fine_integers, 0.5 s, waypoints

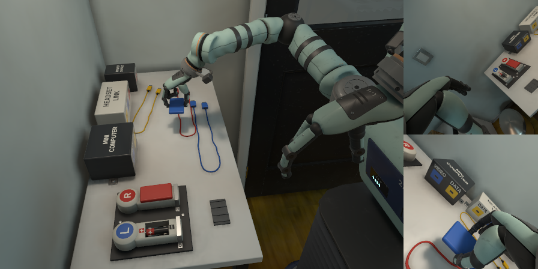R 572 -426 88, 0 0 -100, 100 -9 0, 28, tips 13 11 105, 13 64 105, 6 38 53. L 403 98 345, 0 0 -100, -100 0 0, 81, tips 13 10 103, 18 -89 104, 3 -90 105. Base. Camera 590 343 628, -9 -75 -66, -99 14 -2
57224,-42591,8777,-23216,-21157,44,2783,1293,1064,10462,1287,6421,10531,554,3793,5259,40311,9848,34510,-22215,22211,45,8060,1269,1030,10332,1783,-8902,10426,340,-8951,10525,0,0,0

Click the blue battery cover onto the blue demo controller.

59947,-28868,8718,-16339,-26691,-94,1289,1376,2271,10349,1393,5234,10351,554,3795,5250,40315,9833,34510,-22222,22221,21,8060,1269,1030,10332,1783,-8902,10426,340,-8951,10525,-5,-9,-1
